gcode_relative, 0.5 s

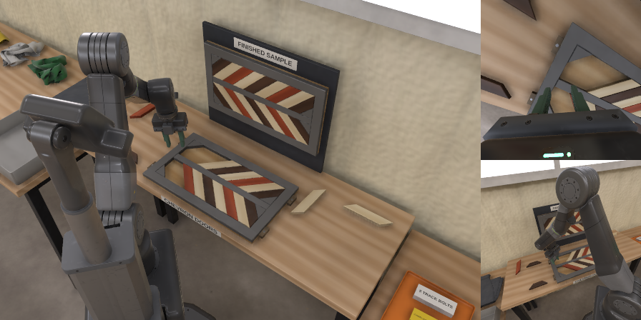R 475 -185 80, -3 -8 -100, -28 -96 8, 39. Base. Camera -690 -170 1124, 70 -15 -70, -21 -98 -1

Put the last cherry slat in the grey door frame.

G91 G1 X113.5 Y27.3 Z-0.5 A1.7 B-0.6 C-12.8 S39.3
